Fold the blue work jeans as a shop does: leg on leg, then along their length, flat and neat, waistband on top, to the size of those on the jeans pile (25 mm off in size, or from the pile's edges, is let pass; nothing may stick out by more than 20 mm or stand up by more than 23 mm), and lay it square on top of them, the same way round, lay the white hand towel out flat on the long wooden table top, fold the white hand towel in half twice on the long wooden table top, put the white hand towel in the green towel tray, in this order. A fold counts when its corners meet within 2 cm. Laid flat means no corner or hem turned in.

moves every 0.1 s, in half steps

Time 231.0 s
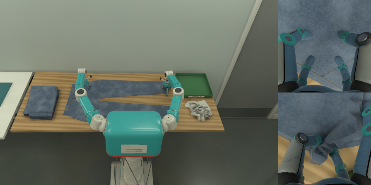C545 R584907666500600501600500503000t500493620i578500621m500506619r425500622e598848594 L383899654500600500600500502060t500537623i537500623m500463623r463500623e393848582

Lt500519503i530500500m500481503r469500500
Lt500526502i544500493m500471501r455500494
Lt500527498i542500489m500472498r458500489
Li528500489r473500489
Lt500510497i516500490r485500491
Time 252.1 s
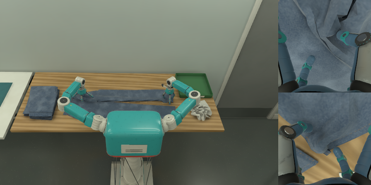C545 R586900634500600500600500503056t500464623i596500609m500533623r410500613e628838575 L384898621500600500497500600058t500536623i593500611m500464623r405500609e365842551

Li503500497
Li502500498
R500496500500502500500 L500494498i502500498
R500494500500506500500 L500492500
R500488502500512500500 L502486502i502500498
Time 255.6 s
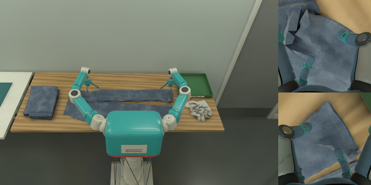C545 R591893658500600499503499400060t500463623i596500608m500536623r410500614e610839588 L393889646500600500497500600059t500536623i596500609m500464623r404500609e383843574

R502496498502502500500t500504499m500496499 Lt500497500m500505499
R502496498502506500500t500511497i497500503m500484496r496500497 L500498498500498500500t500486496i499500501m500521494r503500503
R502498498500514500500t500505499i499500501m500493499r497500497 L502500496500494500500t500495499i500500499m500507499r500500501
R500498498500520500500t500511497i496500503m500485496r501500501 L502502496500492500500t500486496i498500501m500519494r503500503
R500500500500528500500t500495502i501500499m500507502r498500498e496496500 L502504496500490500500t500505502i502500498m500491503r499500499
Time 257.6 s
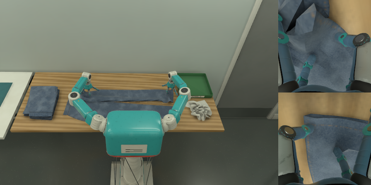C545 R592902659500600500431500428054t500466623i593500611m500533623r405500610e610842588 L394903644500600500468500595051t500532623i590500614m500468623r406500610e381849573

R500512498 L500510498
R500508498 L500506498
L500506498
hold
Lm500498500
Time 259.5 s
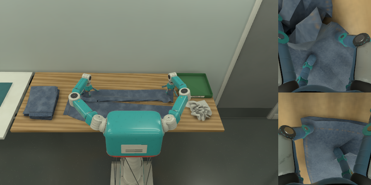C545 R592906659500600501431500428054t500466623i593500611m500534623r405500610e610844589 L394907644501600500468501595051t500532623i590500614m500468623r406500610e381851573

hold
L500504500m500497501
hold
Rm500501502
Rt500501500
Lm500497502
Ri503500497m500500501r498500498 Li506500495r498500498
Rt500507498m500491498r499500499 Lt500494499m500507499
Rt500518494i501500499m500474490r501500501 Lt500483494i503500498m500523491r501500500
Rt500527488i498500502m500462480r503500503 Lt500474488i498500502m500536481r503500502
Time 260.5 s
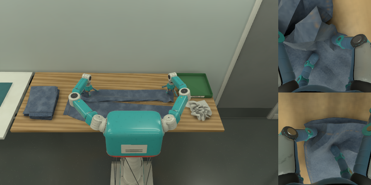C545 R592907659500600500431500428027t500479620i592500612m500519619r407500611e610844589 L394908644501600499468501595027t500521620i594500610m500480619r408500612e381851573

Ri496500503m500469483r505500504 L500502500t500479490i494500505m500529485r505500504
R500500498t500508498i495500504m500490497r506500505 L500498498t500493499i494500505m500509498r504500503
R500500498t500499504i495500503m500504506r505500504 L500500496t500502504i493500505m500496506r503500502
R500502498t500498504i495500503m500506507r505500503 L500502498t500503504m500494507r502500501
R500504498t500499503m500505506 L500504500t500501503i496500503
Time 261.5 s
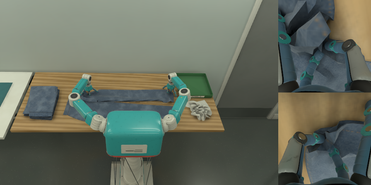C545 R592907659501600501431501428003t500491620i582500619m500507619r416500618e610844589 L394908644500600501468499595005t500510620i587500616m500491620r413500616e381852573

Rt500490504i508500494m500511504r493500495 Lt500510503m500490503r495500496
R500508498t500484504i512500492m500518504r491500493 L500508498t500516503i503500497m500484504r492500494
Rt500483504i511500492m500519504r490500492 Lt500516503i508500493m500483504r493500494
R500508500t500483504m500519504 L500508500t500516503i509500492m500483504
R500508500t500485503m500518503r496500497 L500508500t500514503m500483504
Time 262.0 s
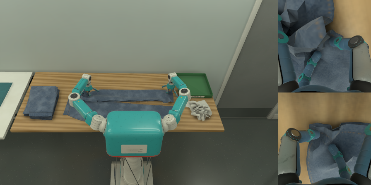C545 R592907659500600501431501428029t500478621i595500609m500520621r405500609e610844589 L394908644500600501468499595026t500522621i592500612m500482620r405500609e381852573

R500508498t500487503m500516504 Lt500513503m500483504
Rt500491502m500512503 L500506498t500510503i504500496m500486504
R502508498t500503500m500498500 Lt500501501i503500497m500498502
R502506498t500516494i499500501m500479491r503500503 Lt500489497i501500499m500512496r503500503
Rt500527486i496500503m500466479r505500504 Lt500480491i499500501m500525487r505500504
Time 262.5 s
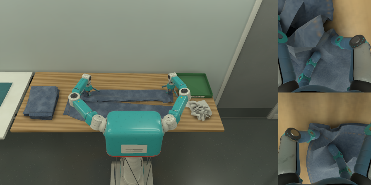C545 R592907659500600501431501428026t500479621i595500610m500519620r404500609e610844588 L394908644500600501468500595029t500524622i592500612m500482621r404500609e381852573

Rt500526484i494500505m500466475r505500504 Lt500477488i497500502m500529482r505500504
R498500498t500517490i494500504m500478485r505500504 Lt500480489i496500503m500525482r505500504
R500500498t500511494i495500504m500485492r505500504 L502500498t500489495i495500504m500514492r505500504
R500504498t500509496i494500504m500489495r505500504 L502502498t500494499i494500504m500508497r505500504
R500508498t500508498i494500504m500492498r506500504 L500504498t500496499m500505499r506500504
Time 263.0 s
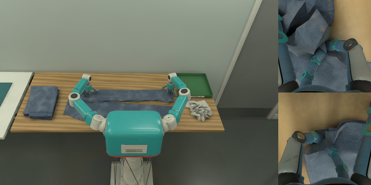C545 R592908659500600501431501428001t500490618i586500617m500504614r412500616e610845589 L394909644500600500468500595001t500511619i588500616m500496616r413500616e381852573

Rt500506500m500496502 L500506498t500496501m500503501r506500504
Rt500504500i496500502m500499503 Lt500497501i495500503m500501502r505500503
R500510498t500503500i499500500m500500502r499500499 Lt500498500i497500502m500500502r502500501
R500510498t500499501i506500496m500505503r493500495 Lt500502501i503500498m500495503r494500496
R500508498t500494502i511500492m500510504r490500493 Lt500506502i509500493m500490504r490500493
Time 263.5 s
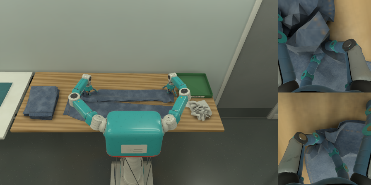C545 R592907659500600501431501428003t500491619i585500617m500507619r413500616e610844588 L394908644500600501468499595003t500510620i587500616m500494619r414500617e381852573

Rt500491504i512500491m500511505r490500492 Lt500508503i509500493m500488504r488500491
Rt500490504i509500493m500512505r493500494 L500506498t500509504i509500493m500487505
R500508498t500491504 Li505500496m500489505
R500508498t500498502m500503502 L500508500t500501501i501500499m500499501
Rt500506498i497500502m500492497r499500499 L500508500t500491496i497500502m500513493r502500502
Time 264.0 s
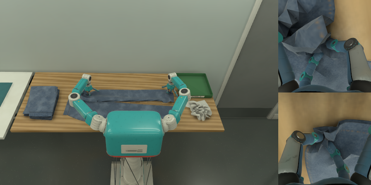C545 R592907659500600501431501428011t500487621i596500609m500511620r407500611e610844588 L394908644500600501468500595011t500513621i596500608m500488620r405500609e381852573

R500508500t500513494i495500504m500482490r502500501 Lt500483490i495500504m500524484r505500504
R500506498t500515491i495500504m500479486r504500503 Lt500483489i495500504m500524482
Rt500520485i495500504m500472475r504500503 Lt500480485i495500504m500527476r505500504
R500504498t500521484i495500504r503500502 Lt500479484i495500504m500528474r505500504
R500506498t500522483i494500504m500471472 Li494500504m500529474r506500504
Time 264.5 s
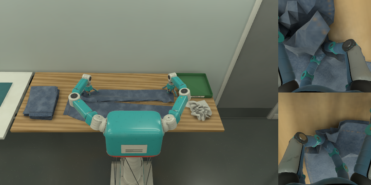C545 R592907659500600501431501428000t500493619i588500615m500506618r415500618e610844589 L394909644500600500468500595000t500508618i589500614m500495617r411500615e381852573

Ri494500504m500470472r501500500 Lt500479483i494500504r506500504
Rt500522482i494500504 L500506498t500478483i494500504m500529473
R500506498i494500503 Li494500503r505500503
Ri494500503 Li494500503
Li494500503
Ri496500502 Li494500503
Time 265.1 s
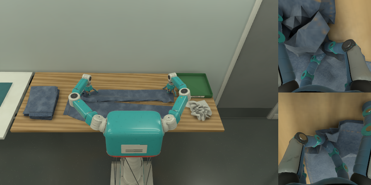C545 R592907659500600501431501428000t500493619i577500621m500506618r419500620e610844589 L394908644500600501469500595000t500508619i583500618m500495617r418500619e381852573

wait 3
R500504498 L500506498t500477482
R500494498e502498498 L500496498m500529473e502496500
R500478498e500486496 L500480498e502484498
R500460498e498472496 L500460498m500530472r502500501e504470498
R500446498502500500500e498462496 L500446496t500477481i497500502r502500501e504460498
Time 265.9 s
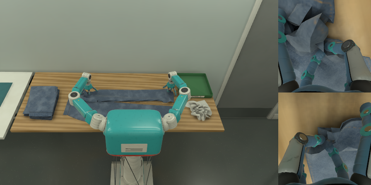C545 R592903659500600500431501428000t500493619i576500622m500505618r419500620e610841588 L394904644500600500469500595000t500508620i579500620m500495618r419500620e381848573

R500450498e496464496 L500452498i497500502e504462498
R500462498e496472498 L502464498i497500502m500530471r502500501e504468500
R500468498e496474498 L500468500e504470498
R502468498m500470471e494474499 L500468498t500476480e504470500
R502460498e494468499 L500460498e504464498
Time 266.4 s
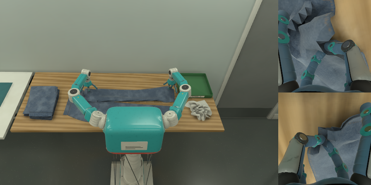C545 R592892659501600501431501427000t500493619i576500622m500505618r419500620e609833587 L394893644500600500468500595000t500508620i576500622m500495618r422500621e382839572

R500460498i499500500e494466501 L500458498r501500500e504464500
R500464500e494470501 L500462498e504468500
R502462500t500523481e494468501 L500462498r501500500e504464500
R502460498500500500500e496466498 L500460498r502500501e504462500
R502458496e496464498 L500458498e504462500
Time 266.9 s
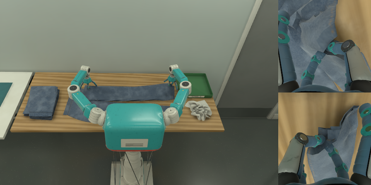C545 R592883659500600501431501428000t500493619i575500622m500506618r419500620e608823587 L394884644500600500468500595000t500508620i576500622m500495618r423500621e383829572

R500458498e494462501 L500458498e504460500
R500464498e494466501 L500464498e504464500
R502478498e496478500 L500478498e504476502
hold
hold
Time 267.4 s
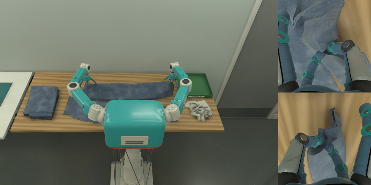C545 R592876659500600501431501427000t500493620i575500622m500506618r419500620e607816587 L394878644500600500468500595000t500508620i576500622m500495618r425500622e384821572

hold
hold
hold
hold
hold
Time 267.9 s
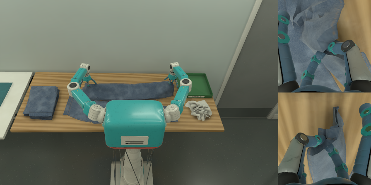C545 R592876659500600501431501427000t500493620i575500622m500505618r419500620e607816587 L394878644500600500468500595000t500508620i576500622m500495618r425500622e384822572

R502490496 L498488498
R501480492500500500500 L496482496
R503470486 L495472494
R504462481 L493464491
R503456474 L491458487
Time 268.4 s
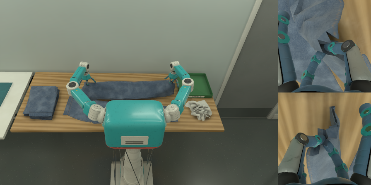C545 R593871656500600501431501427000t500493620i575500622m500505618r419500620e610813585 L393873643500600500468500595000t500508620i576500622m500495618r425500622e383819571

R505452467498500500500 L490456483
R504458463 L492458479
R506466461 L492462477
R505474455 L491466473
R505478451 L493470469
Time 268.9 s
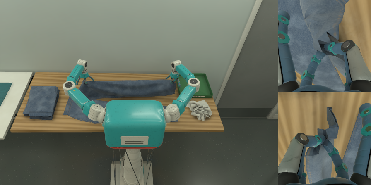C545 R593862646501600500431500427000t500493620i575500622m500505618r419500620e619807579 L391863637500600500468500595000t500508620i576500622m500495618r425500622e378815567

R505480449 L492476465
R505484449 L492480463
R503490455 L494484464
R504492461 L497488468500500502500
R503494472 L498492476
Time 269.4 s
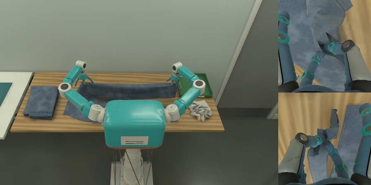C545 R594859635500600500431500427000t500493620i575500622m500505618r419500620e628804571 L390859629500600500469500595000t500508620i576500622m500495618r425500622e372812560

R504496481 L496492482
R503498490
hold
hold
hold
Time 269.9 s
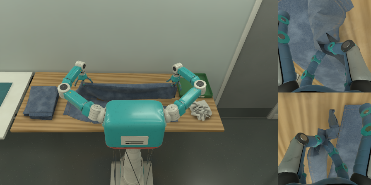C545 R594859633500600500431500427000t500493620i575500622m500505618r419500620e629804569 L389859628500600500469500595000t500508620i576500622m500495618r425500622e371811558

Rt500524480
hold
hold
hold
Rm500469470
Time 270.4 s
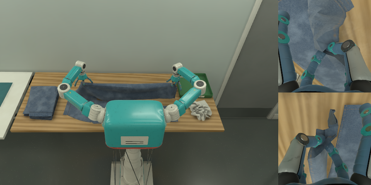C545 R594859633500600500431500427000t500493620i575500622m500506618r419500620e629804569 L389859628500600500469500595000t500508620i576500622m500495618r425500622e371811558

hold
hold
hold
hold
hold
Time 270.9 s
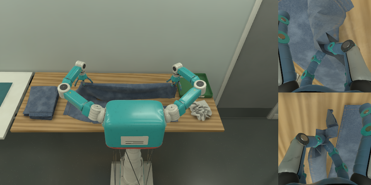C545 R594859633500600500431500427000t500493620i575500622m500506618r419500620e629804569 L389859628500600500469500595000t500508620i576500622m500495618r425500622e371811558

hold
hold
hold
hold
hold
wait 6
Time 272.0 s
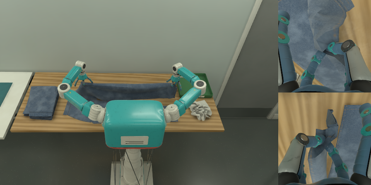C545 R594859633500600500431500427000t500493620i575500622m500506618r419500620e629804569 L389859628500600500469500595000t500508620i576500622m500495618r425500622e371811558

R503500494 L499498492
R503506488 L499498488502500500500
R504512481502498500500 L498498480504502500500
R503516476504494500500 L497500474504502502500
R503522468504494500500 L499502468506502501500
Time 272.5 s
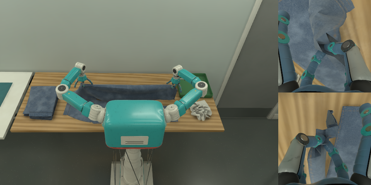C545 R594862629501600502433502425000t500493620i575500622m500506618r419500620e632805567 L389860624499600503470497595000t500508620i576500622m500495618r425500622e369811554

R504526463504494500500 L500504464508504501500
R504526461504492500500 L500506462508504501500
R504526461504492500500 L498506462506504501500
R502526464504494502500 L498508462506504501500
R504526465504494500500 L498510464508504501500
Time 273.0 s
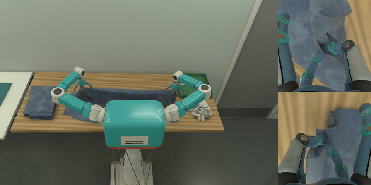C545 R594870620500600506438504422000t500493620i575500622m500506618r419500620e637806560 L389862614499600510474490596000t500509620i576500622m500495618r425500622e363809543

R504524463504492500500 L498510464508504501500
R504524463504492500500 L498512464506504501500
R502522466504494500500 L496512466506504501500
R503522468504494500500 L496514466506504501500
R503520468504494500500 L496516466506504501500
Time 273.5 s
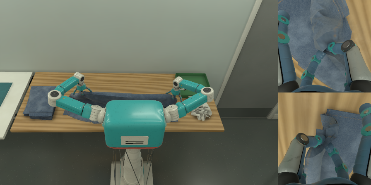C545 R594877611500600509443508418000t500493620i575500622m500506618r418500620e641807554 L389866606498599516477484596000t500509620i576500622m500495618r425500622e360806533

R503518468504494500500 L496518466508504501500
R503518470504494500500 L497520468508504501500
R503518470504494500500 L497524468506504501500
R505520469504492500500 L497526470506504501500
R505520469504492500500 L499524470506504499500
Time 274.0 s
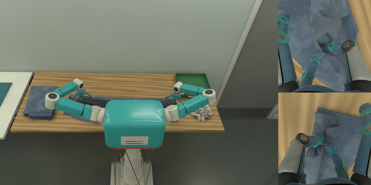C545 R594882603500599513449511415000t500493620i575500622m500506618r418500620e644807548 L389873598499597522481478596000t500509620i576500622m500495618r425500622e358803524

R505520469504494498500 L497526470506504501500
R503520472504494498500 L497528472506504501500
R503520472502494500500 L499530474506504501500
R503522472504496500500 L497530474506502501500
R505522471504496500500 L497532474504502502500
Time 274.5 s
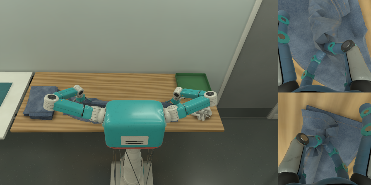C545 R594888596500599516453515413000t500493620i575500622m500506618r418500620e646808544 L389881591499596527484473595000t500509620i576500622m500495618r425500622e358801518

R505522471504494500500 L498532476504504502500
R505522473502494500500 L498534480506504501500
R504522477502494500500 L498534480506502501500
R504522477502496498500 L498534480504502502500
R504522477502498498500 L498534482
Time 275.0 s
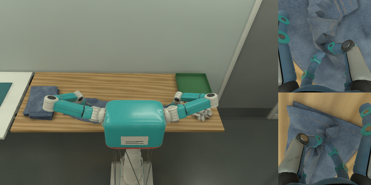C545 R595895590499598519457517411000t500493620i575500622m500505618r418500619e647809541 L389890586499595532487469594000t500509620i576500622m500495618r425500622e358802516

R504520479502498500500 L498532484502502500500
R504520481502496500500 L499530486504502502500
R503516486 L499526488504502502500
R503514490502498500500 L499520492
R503510494 L497514494
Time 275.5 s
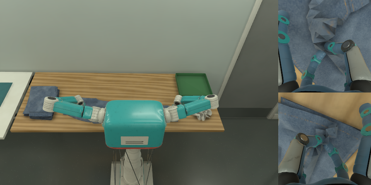C545 R595899586499598520459518410000t500493620i575500622m500505618r418500619e648811540 L390897583499594534488466593000t500509620i576500622m500495618r425500622e357804517

R504506496 L498510496
hold
hold
hold
hold
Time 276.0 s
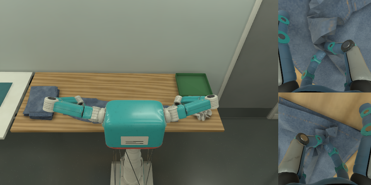C545 R595900586499598521460518410000t500493620i575500622m500505618r418500619e648812540 L389898583499594534488466593000t500509620i576500622m500495618r425500622e357805517

Rt500524479
hold
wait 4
R504502498t500523480i501500500m500470471r497500498e496496504 L498504498t500477481m500529472
R504506498t500510491i507500497m500484486r494500496 L498508498t500490492i506500497m500515488r494500497
R502508500t500483502i514500492m500515503r493500495 L498508498t500516502i515500491m500484503r488500494
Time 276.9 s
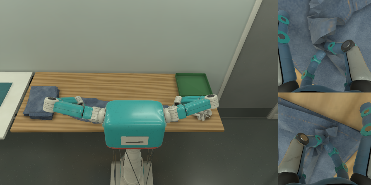C545 R595901585499598520459518410000t500492620i577500621m500505618r416500618e648811540 L389899583499594534488466593000t500509620i577500621m500495618r424500622e357806517

R502508500t500465503i518500489m500537505r490500492 L498506500t500531503i516500490m500462505r481500487
Rt500464503m500542505r493500494 L500504500t500536503i513500491m500457505
R500500500t500477501i509500493m500529502r494500495 Lt500523501i509500493m500471503
Rt500492500m500513500 Lt500509500m500488500
Rm500503500 Lt500501500r495500496
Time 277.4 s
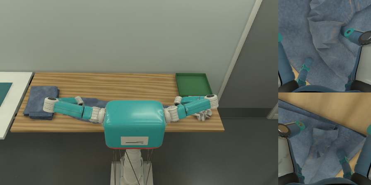C545 R595902586499598520459518410075t500455623i595500609m500544623r410500614e648812541 L389900583499594534488466593075t500545623i595500610m500456623r409500613e357807517

hold
hold
hold
hold
R500500500 L500500500
hold
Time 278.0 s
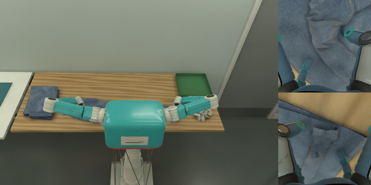C545 R595902586499598520459518410076t500455623i596500608m500544623r409500613e648812541 L389901583499594534488467593075t500544623i596500609m500456623r404500609e357807518

hold
hold
R500494498498498498500 L500492500500504500500t500492500m500508500
R500492500494496499500 L500484504496506500500t500488500m500512500
R500486502490492499500 L499476510492508503500t500497500m500502500
R500484504486490499500 L499468514488512503500t500490498i498500502m500515497r501500501
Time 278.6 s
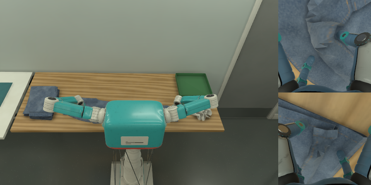C545 R595901586499599516462515408076t500455623i596500608m500544623r409500613e647811542 L389898584500595531492469595059t500536623i596500609m500464623r404500609e357806518

R501482506482486498500 L500464518484516504500t500496500i501500500m500503500r500500499
R499482506479484496500 L500466522482518504500t500490498i499500501m500513497r501500500
R497484506480486498500 L501476526481520506500t500480492i497500502m500527488r502500502e502512534
R499488508480486500500 L501488530479524506500t500502501i501500499m500498501r498500498
R499492510480486500500 L502494534479526508500t500508503r498500498
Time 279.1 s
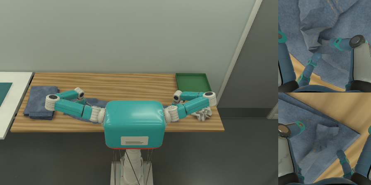C545 R595898587500600498475498403076t500455623i596500608m500544623r409500613e645811547 L389892590499599515511485598022t500520619i593500612m500484617r408500612e358808525

R497492512482488500500 L500498534479526508500i502500498r497500497
R495494515484490502500 L498498538477528510500i503500497r498500498
R497494514484490502500t500504500m500496500r495500495 L498498540477528510500i503500497r498500498
R497496514482488502500t500512500m500488500 L500498542479528510500i502500498
R497496514482488500500t500512500m500488500 L498498542479528508500r498500498
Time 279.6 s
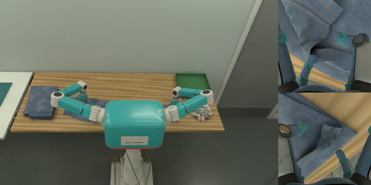C545 R594896591499598481486482403067t500460623i596500608m500540623r408500613e642813554 L389892601491600496536507593049t500532623i593500611m500468623r409500613e362817542

R499496510484488500500t500509498i499500501m500487497r496500497 L498498540477528508500
R499496508484490502500t500503500i501500500m500497500r496500496 L500498538477528510500i502500498
R500498504484490502500t500509498i499500501m500488497r497500497 L502500534479526510500i502500498
R500500502484490502500t500518494i496500503m500476491r501500501 L501504530481524510500i502500498r496500497
R500502500486490501500t500499501i500500499m500502501r498500498 L501508528483522508500
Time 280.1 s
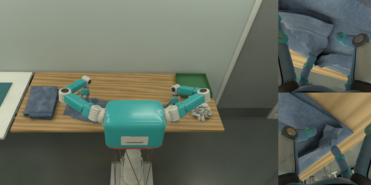C545 R594896592501594466496466406032t500476621i594500610m500522620r405500610e638816561 L388893611480596479556529577050t500532623i591500613m500468623r410500614e371823558

R500504500488492503500i503500497 L501514526485518508500
R502506498490494503500t500489503i502500498r499500499 L500514522487516507500r497500497
R500506498492494501500i502500498r497500497 L499514514488514505500r497500497
R500502498494496501500i502500498r497500497 L501508510492510503500r497500497
R500500500i505500496r497500497 L501504506494506503500
